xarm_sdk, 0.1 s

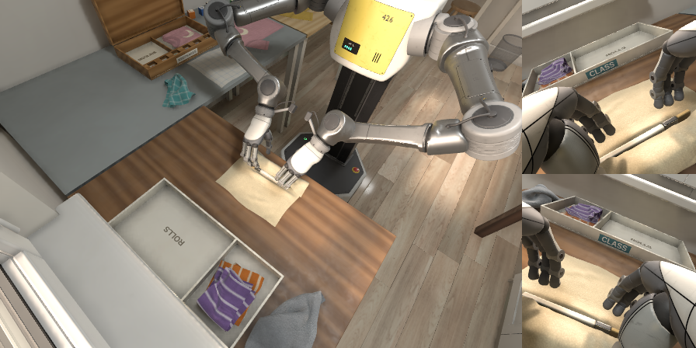R 621 -54 51, 1 26 -96, 100 0 1, 59, tips 12 13 134, 24 89 136, 7 89 135, -11 89 132. L 616 49 51, 1 -26 -97, -100 1 -1, 58, tips 12 -14 134, 25 -88 135, 6 -88 135, -11 -89 131. Base. Camera 1082 261 774, -46 -31 -83, -63 77 6
right.set_servo_cartesian([621.1, -54.3, 51.3, 179.3, -15.3, 89.9])
right.set_gripper_position(487)
right.move_thumb(12.4, 13.0, 134.0)
right.move_index(24.4, 88.5, 135.7)
right.move_middle(6.7, 88.7, 135.4)
right.move_ring(-11.2, 89.3, 131.5)
left.set_servo_cartesian([616.0, 48.7, 51.2, -179.4, -15.2, -90.6])
left.set_gripper_position(479)
left.move_thumb(12.5, -13.5, 134.2)
left.move_index(25.0, -88.2, 135.4)
left.move_middle(6.4, -88.1, 135.5)
left.move_ring(-11.3, -88.9, 131.4)
base.move(0.0, 0.0, 0.0)

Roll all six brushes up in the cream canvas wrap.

right.set_servo_cartesian([624.7, -57.8, 64.3, 179.8, -13.8, 89.8])
right.set_gripper_position(445)
right.move_thumb(12.4, 15.0, 134.0)
right.move_index(24.4, 86.7, 135.7)
right.move_middle(6.8, 86.7, 135.4)
right.move_ring(-11.2, 87.3, 131.5)
left.set_servo_cartesian([620.7, 51.4, 64.2, -179.8, -13.8, -90.5])
left.set_gripper_position(466)
left.move_thumb(12.7, -13.6, 134.3)
left.move_index(25.0, -87.7, 135.4)
left.move_middle(6.4, -87.9, 135.5)
left.move_ring(-11.3, -88.0, 131.4)
base.move(0.0, 0.1, 0.0)
